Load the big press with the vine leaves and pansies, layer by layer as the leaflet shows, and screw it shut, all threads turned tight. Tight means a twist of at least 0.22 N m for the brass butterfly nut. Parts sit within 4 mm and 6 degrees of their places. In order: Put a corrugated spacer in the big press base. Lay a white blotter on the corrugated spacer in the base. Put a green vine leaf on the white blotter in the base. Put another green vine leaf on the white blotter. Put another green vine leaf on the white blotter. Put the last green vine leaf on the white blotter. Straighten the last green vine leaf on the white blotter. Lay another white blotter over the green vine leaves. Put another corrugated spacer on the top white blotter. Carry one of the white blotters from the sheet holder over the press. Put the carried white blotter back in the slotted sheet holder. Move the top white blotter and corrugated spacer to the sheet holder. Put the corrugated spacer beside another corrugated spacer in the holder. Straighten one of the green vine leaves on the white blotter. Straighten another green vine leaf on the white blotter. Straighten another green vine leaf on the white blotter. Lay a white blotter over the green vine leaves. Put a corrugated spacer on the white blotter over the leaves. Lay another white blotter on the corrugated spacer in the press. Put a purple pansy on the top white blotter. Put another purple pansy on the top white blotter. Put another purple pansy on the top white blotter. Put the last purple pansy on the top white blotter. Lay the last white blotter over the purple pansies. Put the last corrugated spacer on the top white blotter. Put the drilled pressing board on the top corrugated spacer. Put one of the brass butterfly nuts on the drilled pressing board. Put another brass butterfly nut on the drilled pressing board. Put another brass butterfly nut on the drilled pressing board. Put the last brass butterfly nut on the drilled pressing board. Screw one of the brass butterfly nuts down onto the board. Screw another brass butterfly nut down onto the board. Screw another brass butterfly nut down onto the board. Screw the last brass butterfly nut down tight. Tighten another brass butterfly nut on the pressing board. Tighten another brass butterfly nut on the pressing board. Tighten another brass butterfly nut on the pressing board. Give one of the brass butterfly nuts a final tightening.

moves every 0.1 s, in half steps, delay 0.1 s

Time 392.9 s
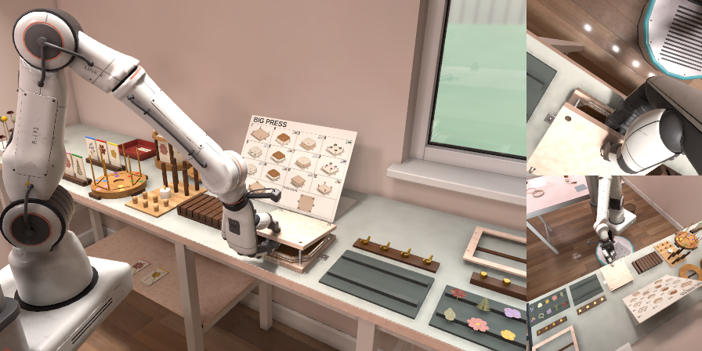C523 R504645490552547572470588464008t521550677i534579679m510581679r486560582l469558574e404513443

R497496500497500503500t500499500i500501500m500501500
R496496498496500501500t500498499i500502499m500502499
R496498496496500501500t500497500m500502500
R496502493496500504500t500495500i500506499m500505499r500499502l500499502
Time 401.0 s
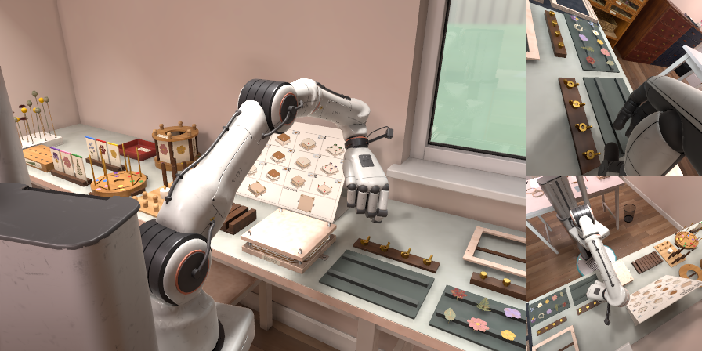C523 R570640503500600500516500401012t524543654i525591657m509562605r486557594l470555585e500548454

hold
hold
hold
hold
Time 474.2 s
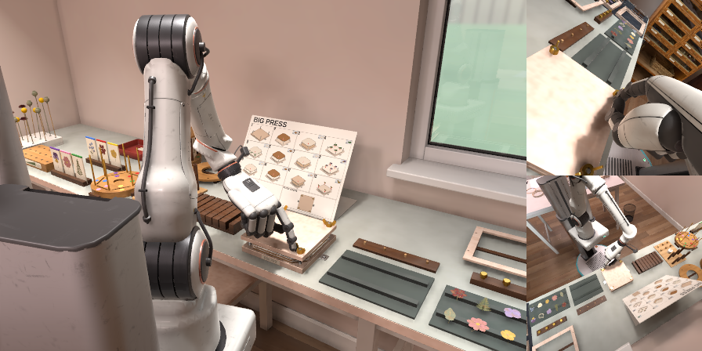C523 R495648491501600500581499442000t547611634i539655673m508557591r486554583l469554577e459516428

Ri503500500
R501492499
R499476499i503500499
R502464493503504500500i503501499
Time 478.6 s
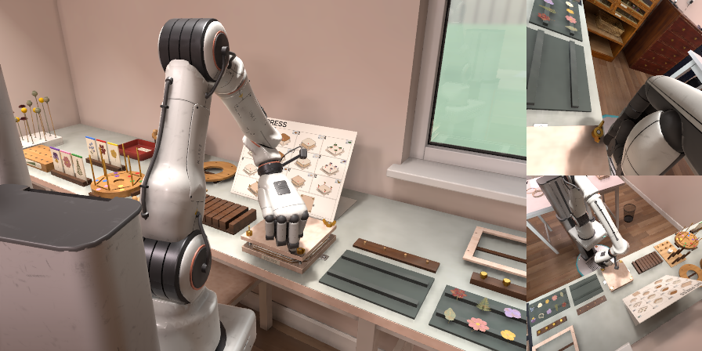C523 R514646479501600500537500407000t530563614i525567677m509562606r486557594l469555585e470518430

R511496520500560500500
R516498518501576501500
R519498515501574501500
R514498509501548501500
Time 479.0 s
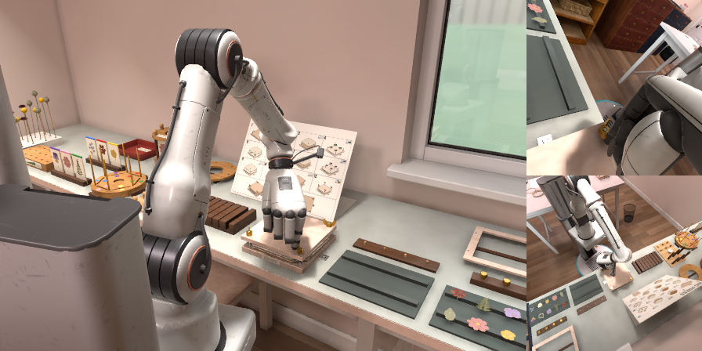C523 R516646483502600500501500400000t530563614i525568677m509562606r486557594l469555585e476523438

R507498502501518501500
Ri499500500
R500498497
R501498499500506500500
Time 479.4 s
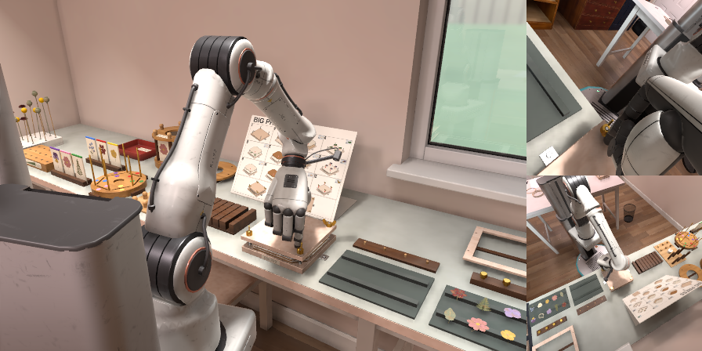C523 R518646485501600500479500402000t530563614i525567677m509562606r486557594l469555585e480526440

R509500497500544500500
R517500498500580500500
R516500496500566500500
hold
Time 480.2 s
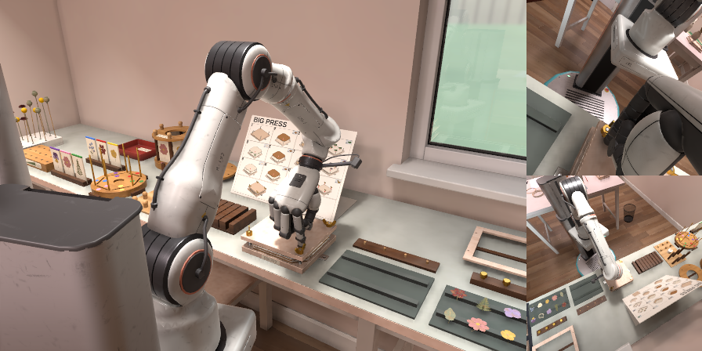C523 R521646484501600499441500420000t530563614i525567676m509562606r486557594l469555585e487528440

R516500491500578500500i499503501
R514498492501564501500i499504501
R506498495501526501500
hold
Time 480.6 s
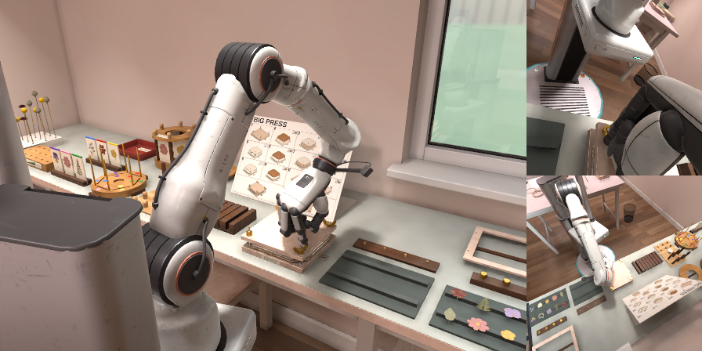C523 R523646483501600498414500448000t530563614i525567677m509562606r486557594l469555585e492529437

Ri499504501
R499496499
R494488503503500500500i499505502
R490476507504498502500
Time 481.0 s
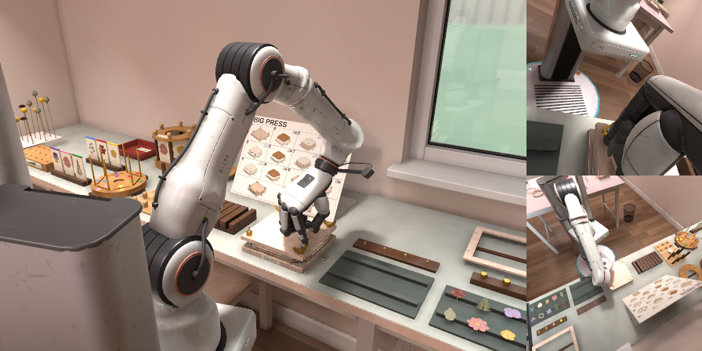C523 R523646483501600499413500450000t530563614i525567676m509562606r486557594l469555585e492528437

R489470502503484500500i499502501
R495474494500464500500i500498499
R498484489500446500500
R499494487500432500500i500499500
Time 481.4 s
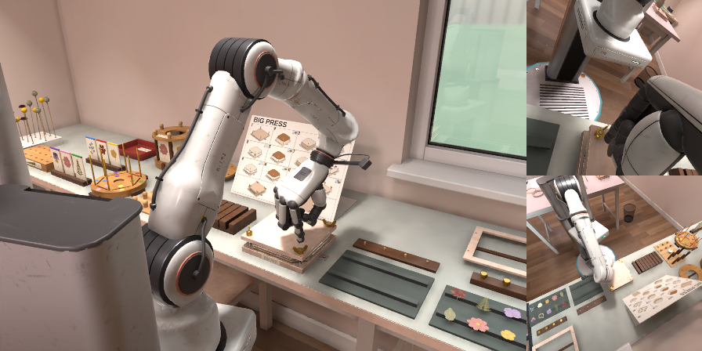C523 R521641484500600501421501439000t530563614i524569677m509562606r486557594l469555585e489526436

R498500483499420499500
R498500480499412499500
R498500480499408499500
R499500482499406499500
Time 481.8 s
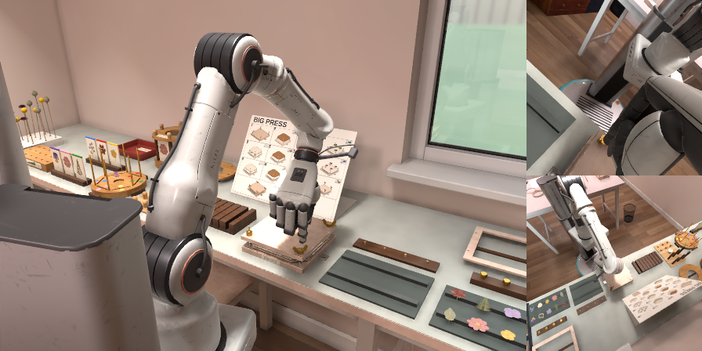C523 R521641481500600501467501406000t530563614i524568677m509562606r486557594l469555585e482524436

R499500482499408499500
R499498479499408499500
R499498479499406499500
R501498480499406499500
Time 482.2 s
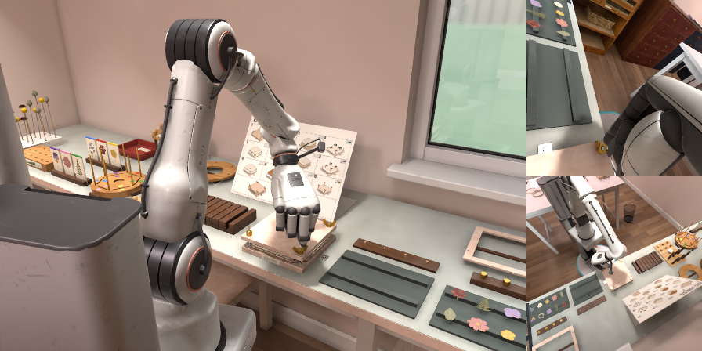C523 R521641477499600501535501406000t530563614i524568677m509562606r486557594l469555585e472517427

R499500482500412497500
R499500482500418497500
R499500484501430499500
R499500487501442499500
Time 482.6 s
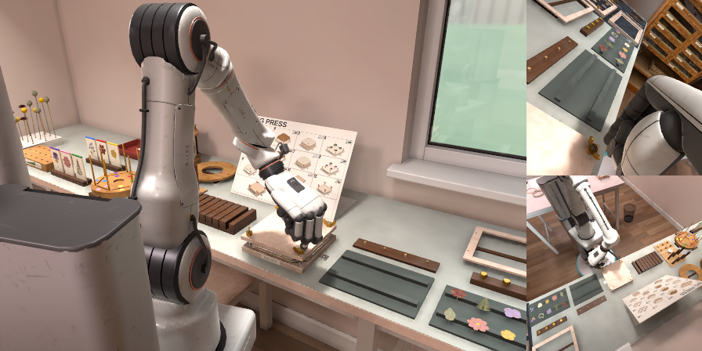C523 R521641474499600500581500441000t530563614i524568677m509562606r486557594l469555585e463511411

R499500490501458499500
R499498493500470500500
R500498497500484500500
hold
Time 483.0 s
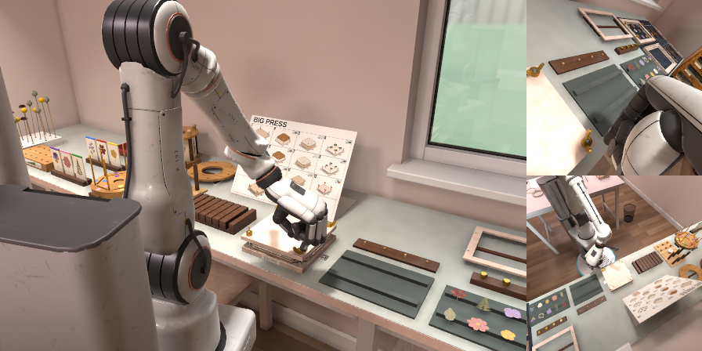C523 R521641472500600500598500480000t530563614i524568677m509562606r486557594l469555585e459510399

hold
hold
R499510501501500499500
R496520504
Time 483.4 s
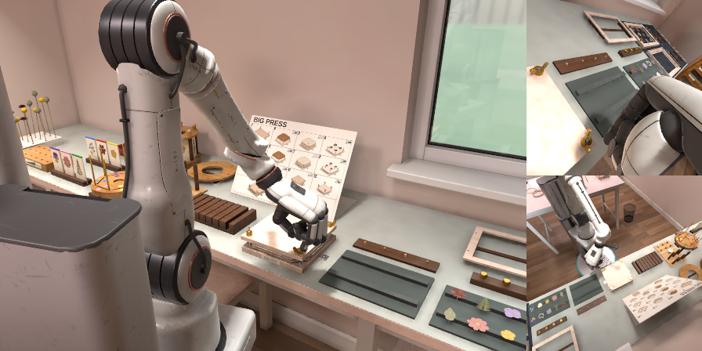C523 R521641472500600500598500482000t530563614i524568677m509562606r486557594l469555585e459510398

R494524505501500499500
R494522505
R486512508
R478502512501502499500
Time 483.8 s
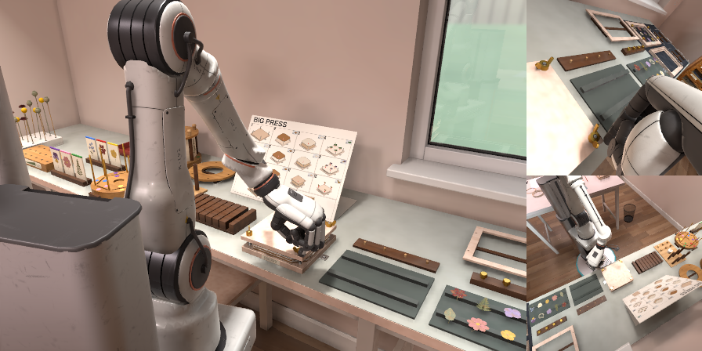C523 R520646473501600501598499483000t530563614i524568677m509562606r486557594l469555585e460510402

R480498514501520499500
R485500514500540500500
R490500515500548503500
R492500515500546503500i500499500
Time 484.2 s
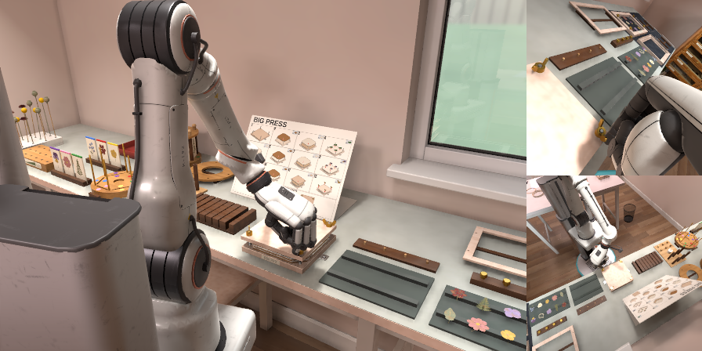C523 R516646476502600501593499464000t530563614i524569677m509562606r486557594l469555585e461511408

R495500510499528501500
hold
hold
R501498501501500501500
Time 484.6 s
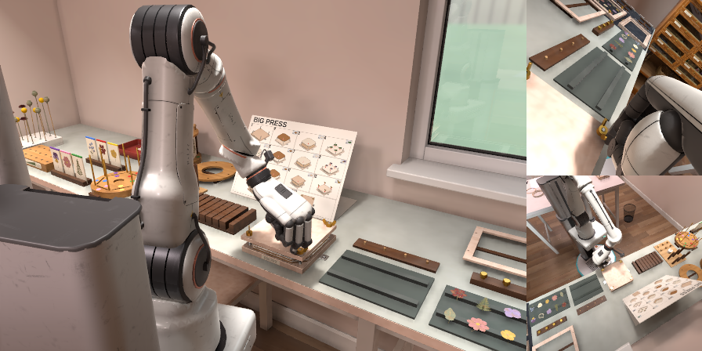C523 R515646478502600500586499448000t530563614i524568677m509562606r486557594l469555585e463512416

hold
hold
hold
R500498511500546500500
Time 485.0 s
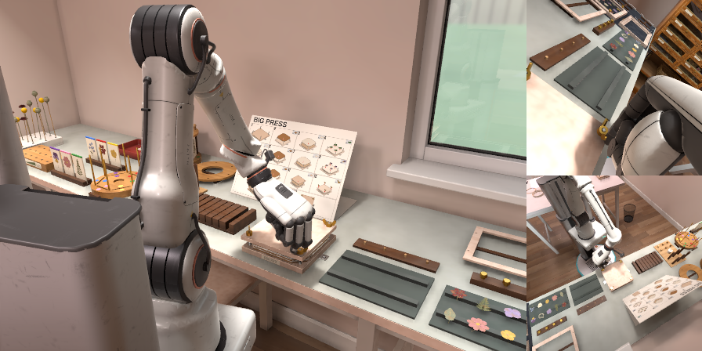C523 R515646478501600501586500448000t530563614i524568677m509562606r486557594l469555585e463512416

R497498520500586500500
R498502518499566499500
R500502506500524500500
hold
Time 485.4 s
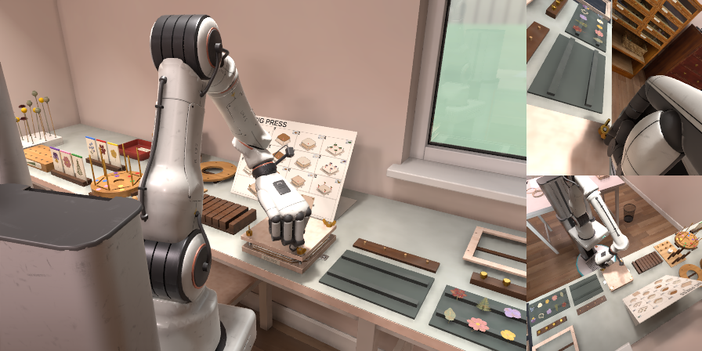C523 R515646481502600500558499419000t530563614i525567677m509562606r486557594l469555585e467516427

hold
R505498509500548500500
R508498517500588500500i500501500
R508502514499566501500
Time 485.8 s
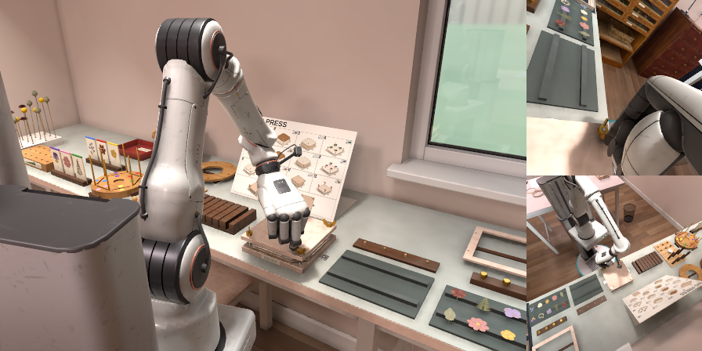C523 R515646481502600501546500411000t530563614i525567676m509562606r486557594l469555585e469518430

R504500504499524501500i500502500
hold
hold
R508500503501546501500i499504501
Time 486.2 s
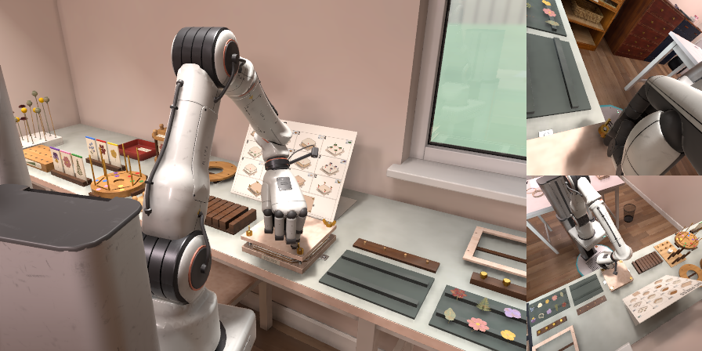C523 R516646483502600499517499402000t530562614i525566676m509562606r486557594l469555585e473522436

R515498510500586500500
R515500508500566500500i499505502
R507500502501526501500i499505502
Ri499506502
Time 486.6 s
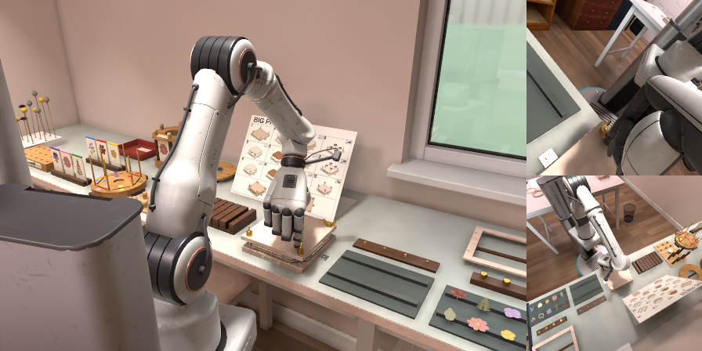C523 R518646484502600499476499403000t530562614i525567676m509562606r486557594l469555585e480526440

Ri499504501
R501498499500508500500i500501500
R510500499500546500500
R518500499500582500500
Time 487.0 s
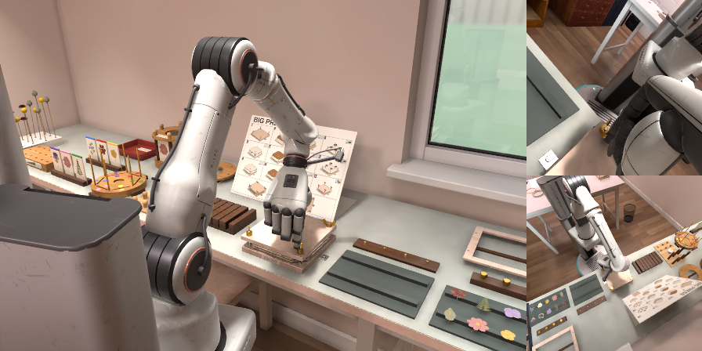C523 R518646484501600499473499404000t530563614i524571678m509562606r486557594l469555585e481526440

R517500501500562500500i500499500
R509500497500524500500
Ri500499500
R502498496i500498499
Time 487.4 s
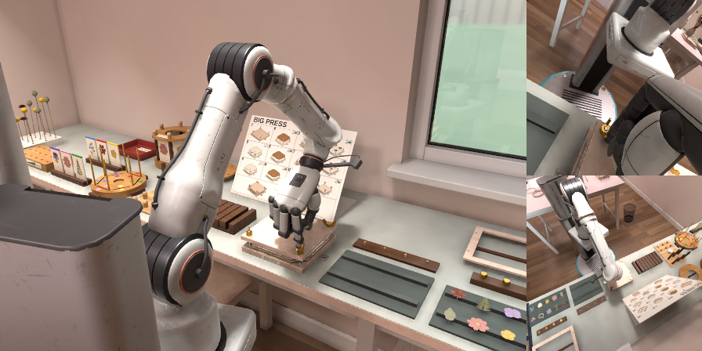C523 R520647485501600498437499422000t530563614i524570678m509562606r486557594l469555585e488529441

R504498496501506501500i500498499
R510500493500540500500i500497499
R516500491500570500500
R516498491500554500500i500497499
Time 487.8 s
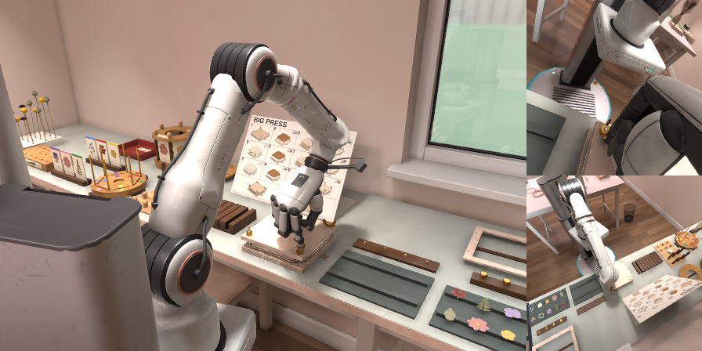C523 R521647484501600498423499436000t530563614i524569677m509562606r486557594l469555585e490529440

R509498492
hold
R502500496501500499500
Ri500499500
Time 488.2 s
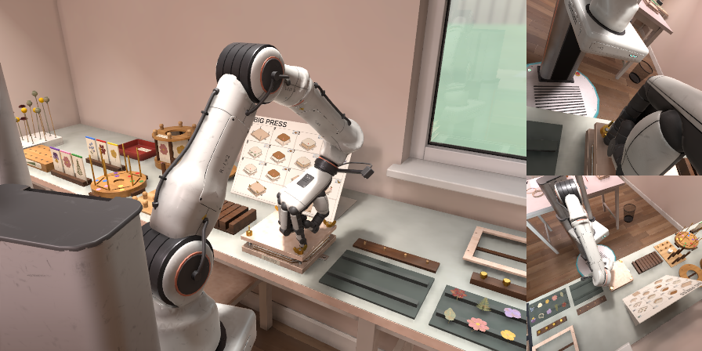C523 R523647484500600498413499450000t530563614i525567676m509562606r486557594l469555585e493529437

hold
R499498499
R491488503i500498499
R487476507503498500500
R489470502504484502500i500501500
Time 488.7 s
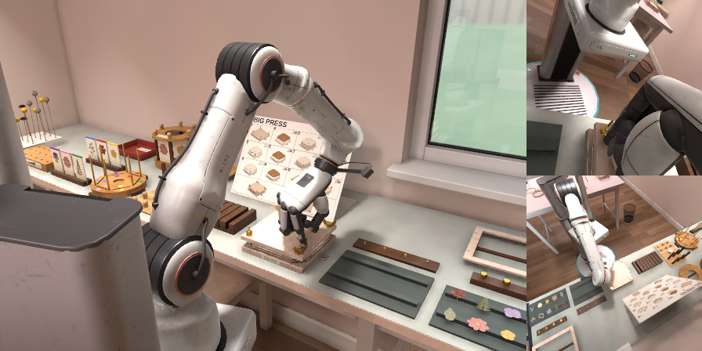C523 R523646484500600498413500450000t530563614i524567677m509562606r486557594l469555585e492528437

R495474494503464500500
R499486490500446500500i500500501
R500494486500430500500i500499500
R501500483499418499500i500500501
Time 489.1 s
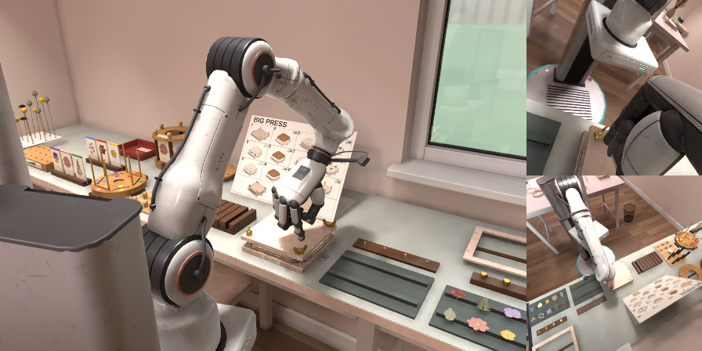C523 R521641484500600501428501431000t530563614i525567676m509562606r486557594l469555585e488526436

R498500480499410499500
R498500480499406499500
R501498480499406499500
R501500480499408499500i500499500
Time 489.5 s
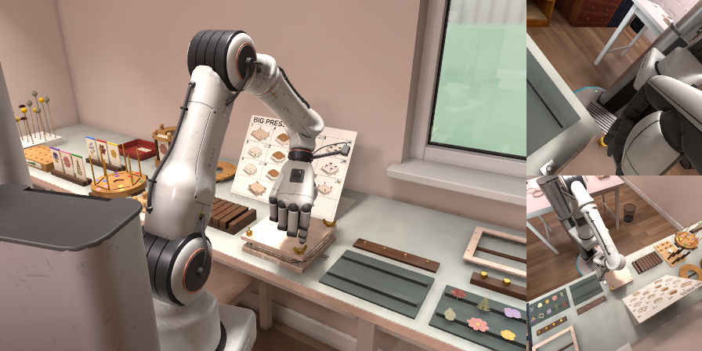C523 R521641480499600501485501401000t530563614i525567676m509562606r486557594l469555585e479522435

R501500480499408499500
R502500479499408499500i499500500
R502498479500406497500i500501500
R501498480500410497500
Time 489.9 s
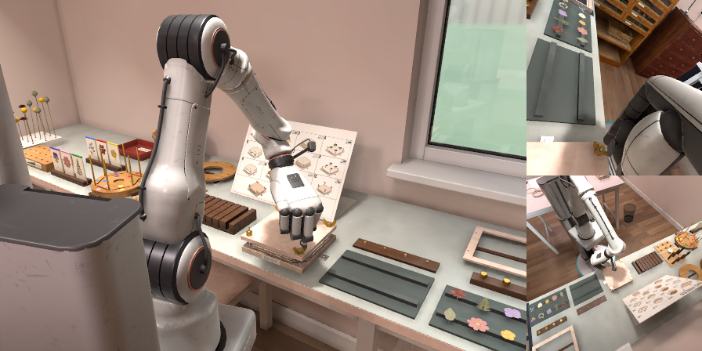C523 R522641477499600500552501414000t530563614i525567677m509562606r486557594l469555585e469515424

R499500482500418497500
R499500487501432499500
R500500489500444500500i499502501
R499500490500458500500
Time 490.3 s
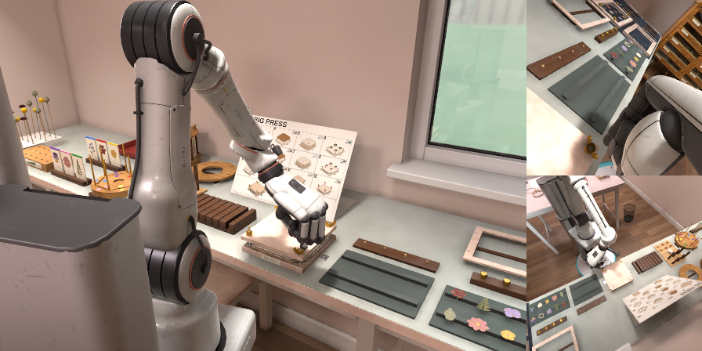C523 R522641474500600500589500454000t530562614i525565676m509562606r486557594l469555585e462511407

R499500493501470499500
R500498497501484499500
Ri500501500
hold
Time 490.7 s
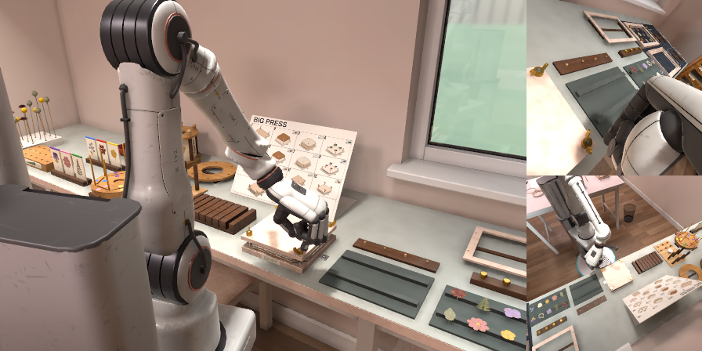C523 R522641472500600500598500483000t530563614i524567677m509562606r486557594l469555585e459510399

hold
R497510500i500499500
R496522501501500499500i500498500
R496524504i500499500
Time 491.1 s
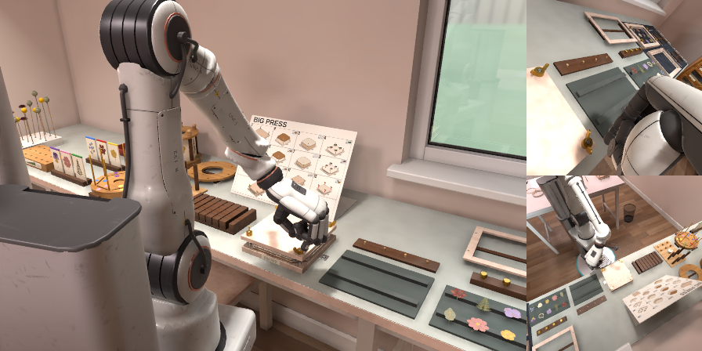C523 R521641472500600500598500483000t530563614i524568677m509562606r486557594l469555585e459510399

R496520504501500499500i500501500
R487512507
R477504508501504499500
R477500511500520500500
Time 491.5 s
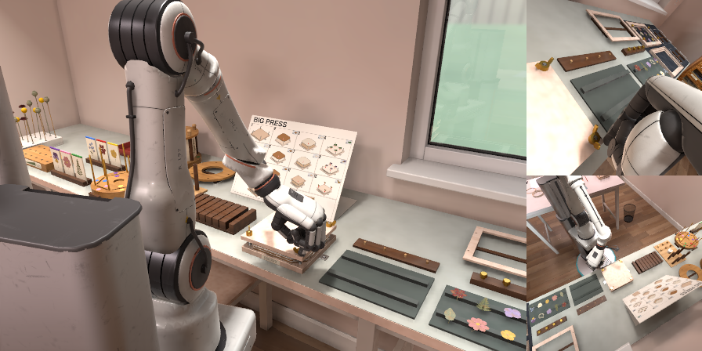C523 R520646474501600501598499483000t530563614i525566676m509562606r486557594l469555585e460510403

R484498512500538500500
R488498514500548500500i499502501
R490498515501546501500i499503501
R494500511500528503500
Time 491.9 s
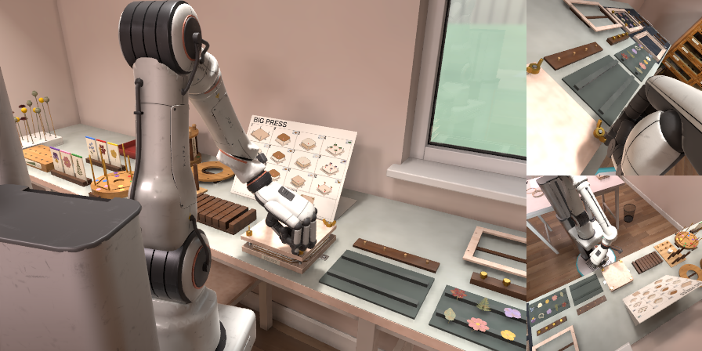C523 R516646476502600501591498460000t530562614i525567676m509562606r486557594l469555585e462511411

hold
hold
R501498501500500500500i500498499
hold
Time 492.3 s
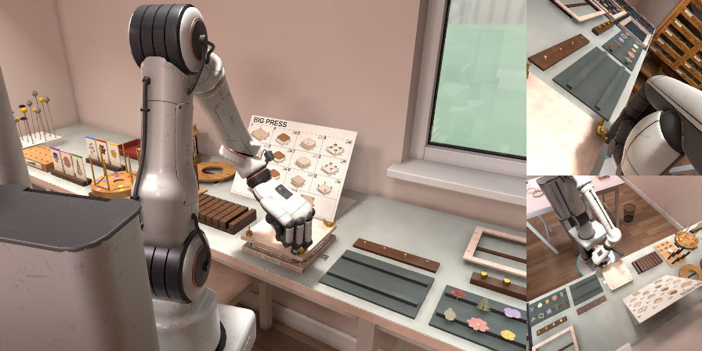C523 R515646477501600501586499449000t530563614i524570677m509562606r486557594l469555585e463512415

Ri500497499
R501498501501504501500i500501501
R500500511501522501500
R498500518500538500500i501496499
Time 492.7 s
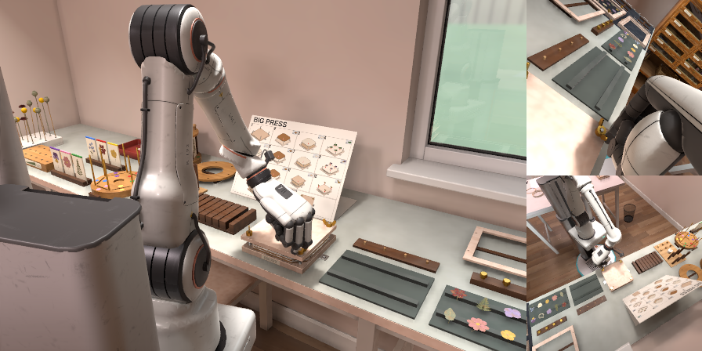C523 R515646477501600501585499447000t530563614i524570678m509562606r486557594l469555585e463512415

R498502516499530499500i501494498
Ri501494498
Ri501494498
hold
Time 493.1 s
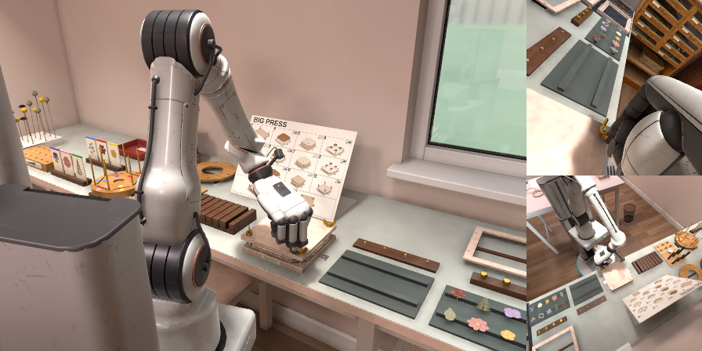C523 R514646479502600500573499432000t530563614i524570678m509562606r486557594l469555585e465514422

R501498504501506501500i501494498
R504498513501546501500
R506498519500582500500
R506500519500564500500
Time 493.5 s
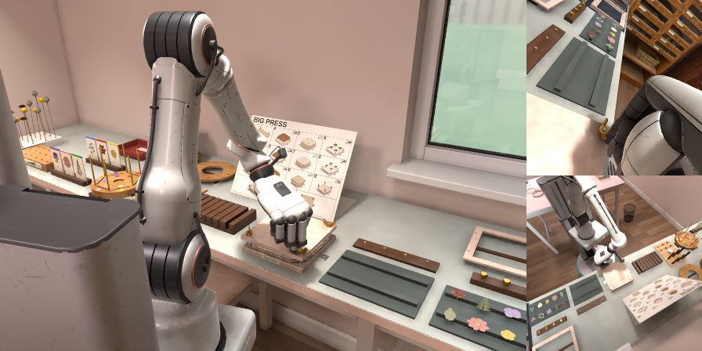C523 R514646479502600500569499428000t530563614i524569677m509562606r486557594l469555585e466516425

Ri501495498
hold
Ri501495498
R503498503500508500500
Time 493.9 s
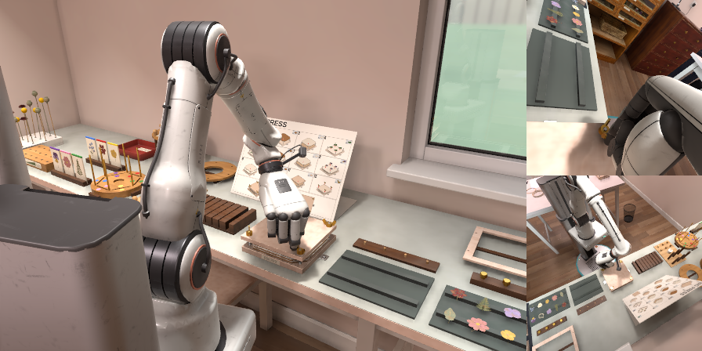C523 R515646482502600500539499408000t530563614i525567676m509562606r486557594l469555585e470519432

R508498509500548500500
R517498515500582500500
R517498512500562500500
hold
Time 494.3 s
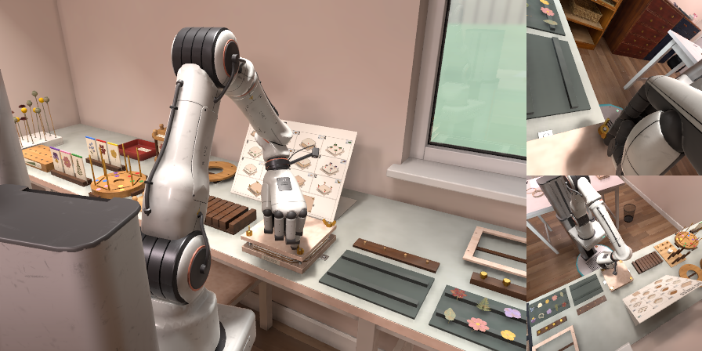C523 R516646483502600499507499400000t530563614i525567676m509562606r486557594l469555585e475523438

hold
hold
R514498503500548500500
R524498505500588500500
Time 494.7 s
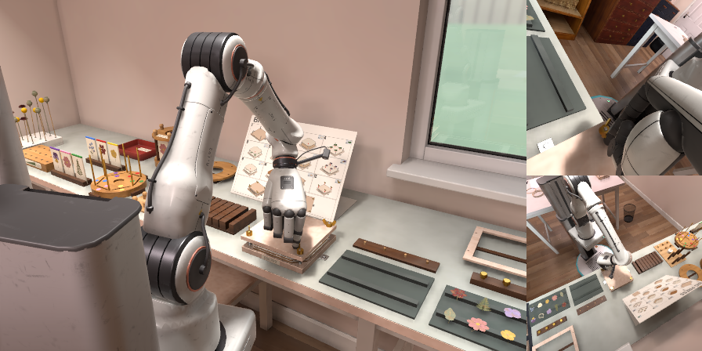C523 R517646484502600499498499400000t530563614i525567676m509562606r486557594l469555585e477524439

R523500504501564501500
R513498499503524500500i501495498
R507498496
Ri501493497
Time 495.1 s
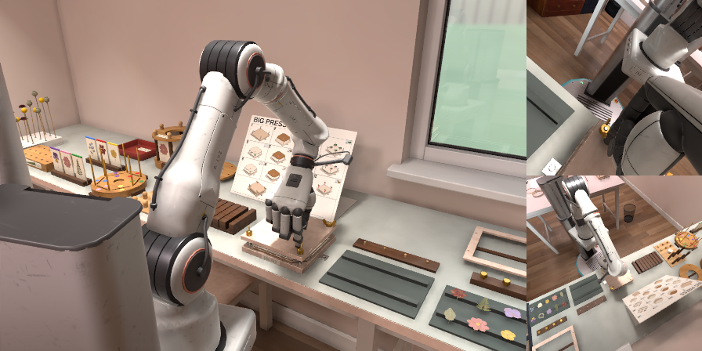C523 R519646485501600498456499410000t530563614i525567676m509562606r486557594l469555585e484528441

R509498497500504500500
R516498496500538500500i501493497
R521500494501568499500
R520500492500550500500i501493497
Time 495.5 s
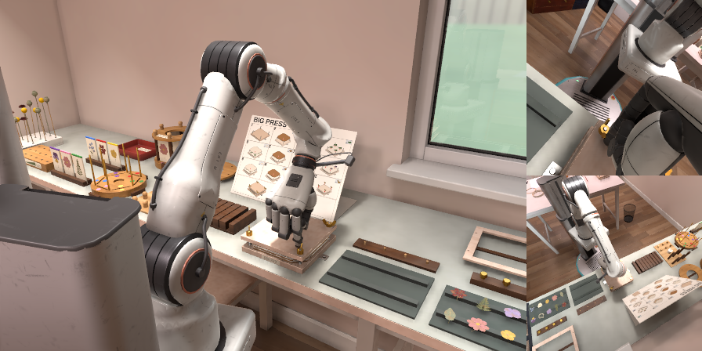C523 R519646485501600498452499413000t530563614i525566676m509562606r486557594l469555585e486528441

R514498492500518500500i501492497
R510498493
R510498493501500499500i502490496
R510498493501504499500i502488495
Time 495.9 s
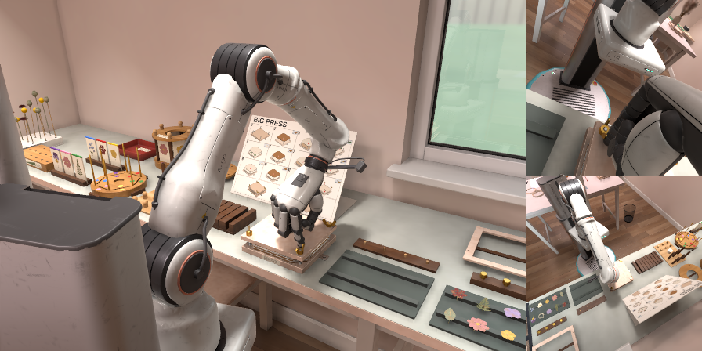C523 R521647485500600498428499430000t530563614i525566676m509562606r486557594l469555585e490529440

R514498489501526499500i502487494
R520498486499546499500
R519498488500536500500
R514498489501514499500i502488495
